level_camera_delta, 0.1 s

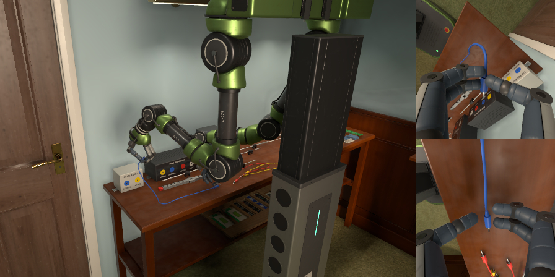R 37 793 1391, 2 100 -2, -62 3 79, 20, tips 0 -19 129, 12 18 131, -12 18 131. L -265 590 1216, -1 100 6, -93 -3 36, 1, tips 0 8 126, 12 -9 130, -12 -12 131. Base. Camera 820, 1 37 93, 100 -2 0

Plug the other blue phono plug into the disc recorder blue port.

R515504513502499502501t500500500i500501500m500501500 L500500500500500500499t500480483i500519487m500522485 B500500500
